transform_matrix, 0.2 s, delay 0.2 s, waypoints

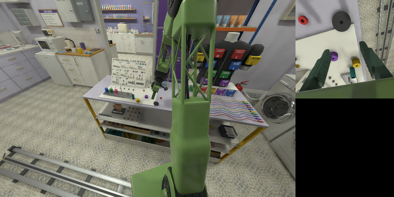R 678 -65 943, 11 18 -98, -87 50 -1, 64. Base. Head -16 40. Camera 21 171 1495, 74 -21 -64, -27 -96 0
matrix: -0.484 -0.868 0.112 0.678 -0.848 0.497 0.184 -0.065 -0.216 -0.006 -0.976 0.943; gripper: 0.064
base: 0.000 0.000 0.000
head: -0.273 0.697

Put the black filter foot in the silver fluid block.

matrix: -0.465 -0.879 0.105 0.663 -0.858 0.477 0.192 -0.086 -0.219 0.000 -0.976 0.921
head: -0.274 0.697
